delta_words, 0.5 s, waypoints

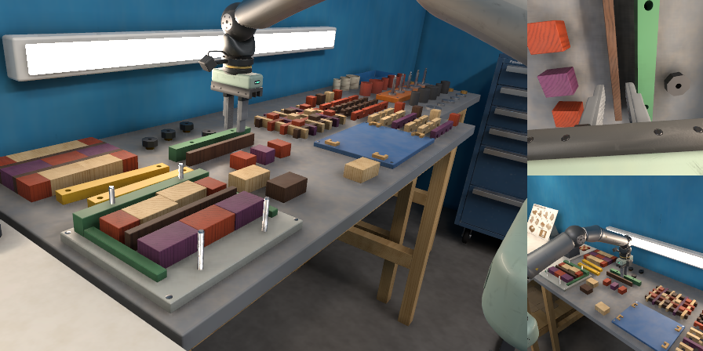R -45 288 987, 0 100 0, -80 1 60, 26. Base. Camera 351, 3 38 92, 100 -7 0

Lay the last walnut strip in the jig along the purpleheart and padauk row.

R left 1 down 35 tipaway 0
